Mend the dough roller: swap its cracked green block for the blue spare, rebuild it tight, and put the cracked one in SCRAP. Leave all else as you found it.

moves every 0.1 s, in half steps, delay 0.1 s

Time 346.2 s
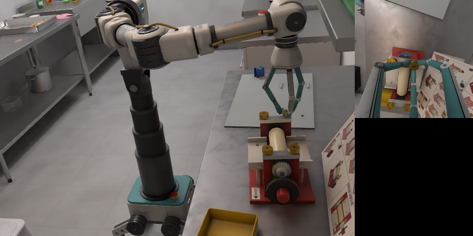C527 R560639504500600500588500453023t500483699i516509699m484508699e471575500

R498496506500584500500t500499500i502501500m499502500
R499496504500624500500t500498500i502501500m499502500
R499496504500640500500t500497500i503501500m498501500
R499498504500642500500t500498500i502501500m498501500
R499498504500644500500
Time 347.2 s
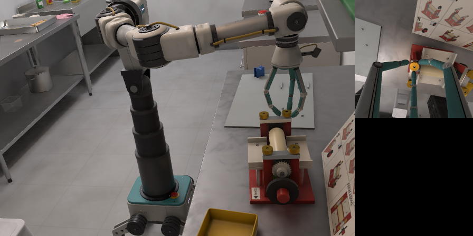C527 R560639505500600500434500425034t500477699i520512699m480512699e471574501

R499498502500644500500
R499498502500644500500t500499500
R499496502500646500500
R499496502498646499500
R497496501498644499500
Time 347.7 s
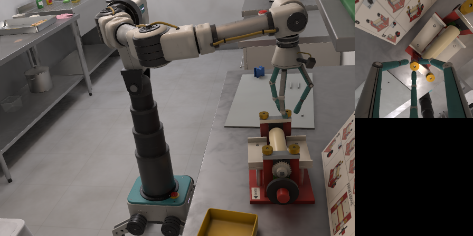C527 R561639505500600500402500520035t500476700i521512700m480512699e472574501

R497498501500644500500e498496499
R497498501500644500500
R497496501500644500500
R496496502500644500500
R495496504500644500500
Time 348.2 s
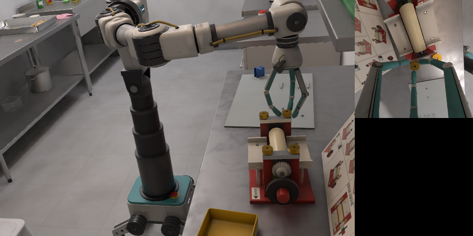C527 R561639504500600500458500591035t500476700i521512700m480512699e471574500

R495498504500644500500
R495498504500644500500
R496498502500646500500
R496496502500646500500
R498496503500638500500t500503500i498499500m502498500
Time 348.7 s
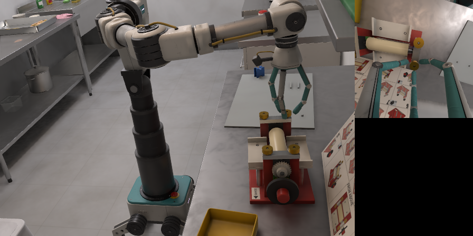C527 R560639504500600500557500582035t500476700i521512700m480512699e471574500

R498496503500600500500t500505500i496498500m504497500e500494500
R498498503500556500500t500505500i496498500
R498496503500522500500t500505500i496497500m504498500
Rt500505500i496497500m505498500
R498496503500502500500t500505500i499500500m501500500
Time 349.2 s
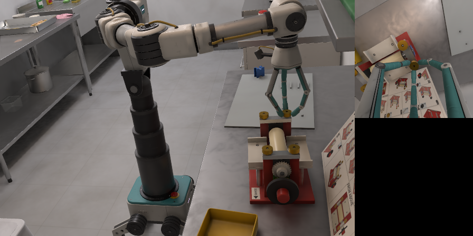C527 R560639504500600500592500539025t500483700i517510700m484509700e471573500

R498498503t500505498i492496497m508496497
Rt500511496i484491494m515491494
Rt500516493i478487490m522487490
Ri479487491m521487491
R498496503500492500500m521488492
R498496503500454500500t500515495m521490492
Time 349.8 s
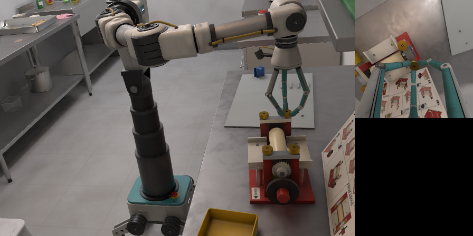C527 R560639504500600500592500540021t500484698i515509699m485507699e471573500

R499496502500410500500
R499496502500376500500
R501496503500360500500
R501496503500356500500
R501496503500356500500
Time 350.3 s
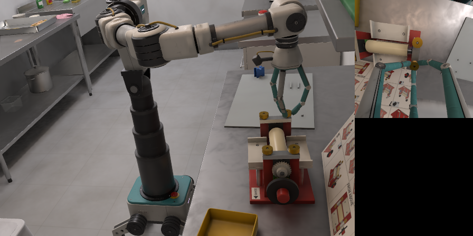C527 R560639504500600500544500590021t500485698i515510699m485508699e471574500

R501496503500356500500
R501496503498356499500
R499496504498356499500m522491492
R499494504500356500500e497496501
R499494504500354500500
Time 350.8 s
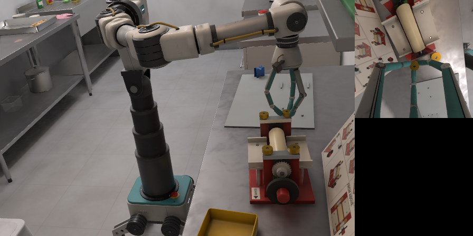C527 R560639504500600500445500583021t500485698i515510699m485508699e471575501

R499494504500354500500
R499496504500354500500
R498496503500356500500
R498496503500356500500
R498496503501356498500
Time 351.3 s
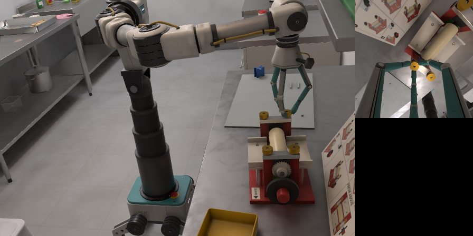C527 R560639505500600500401500483021t500485698i515510699m485509699e472574501

R498494503501356498500
R498494503501356498500e498498499
R498494503500356500500
R498494503500354500500
R498496503500354500500
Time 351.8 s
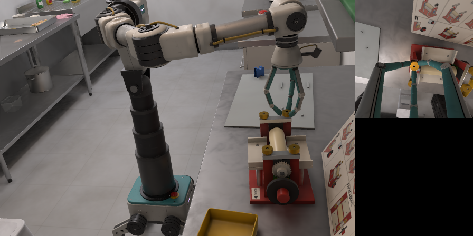C527 R560639505500600500465500406021t500485698i515510699m485509699e471574501

R498496503501356498500
R498494503501356498500t500514495i480485491
R499494502500356500500
R499494502500354500500e500494500
R499494502500362500500t500511497i485490494m517493494
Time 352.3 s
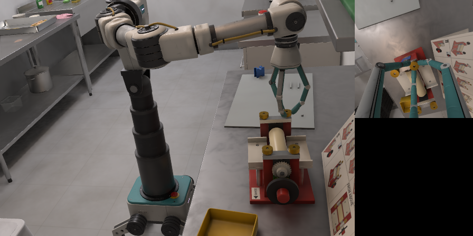C527 R560639505500600500555500416021t500484698i515509699m485509699e471575500

R498494503500400500500t500504499i495497498m506498498
R499494504500450500500t500500499i500501500m499500500
R499496504500522500500t500499500i501501500m499501500
R499496504500580500500t500499500i502501500m499501500
R499496504500620500500t500498500i502501500m499501500
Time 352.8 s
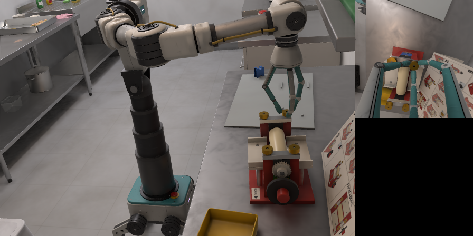C527 R560638505500600500580500441026t500482699i517510699m483510700e471574500

R499498504500636500500t500497500i503501500m497502500
R499498504500640500500i502501500m498501500
R498498503500640500500t500498500m498501500
R498498503498640499500t500498500i501500500
R499498502498640499500i501500500
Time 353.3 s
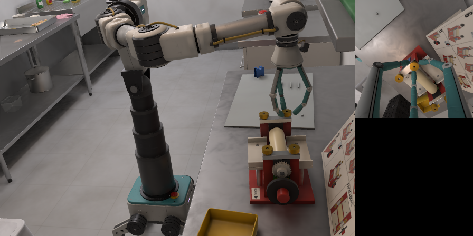C527 R560638505500600500504500400032t500478699i520512699m480512700e471574501

R501498503500642500500t500498501e502498501
R501496503500642500500
R499496502500642500500
R499496502500640500500
R499498502500640500500
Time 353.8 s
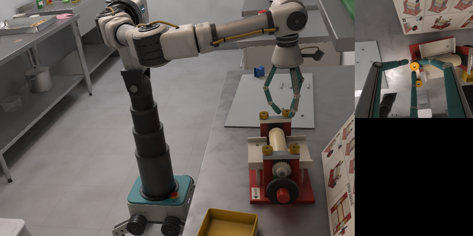C527 R561638505500600500417500444035t500476700i520512699m480512700e471574501

R499498502500640500500
R499496502500640500500
R497496501500640500500
R497496501499640502500e502496501
R497498501499642502500
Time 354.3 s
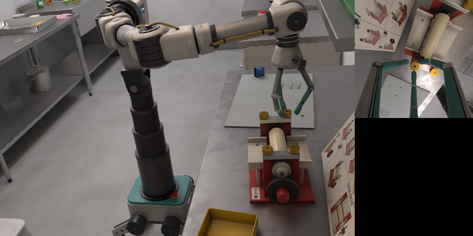C527 R561638505500600501409500541035t500476700i520512699m480512700e471575501

R499496502497642501500
R498496503498642499500
R496498502500640500500
R496498502500634500500t500504500i498499500m503498500
R496498502500598500500t500506500i496498500m504497500
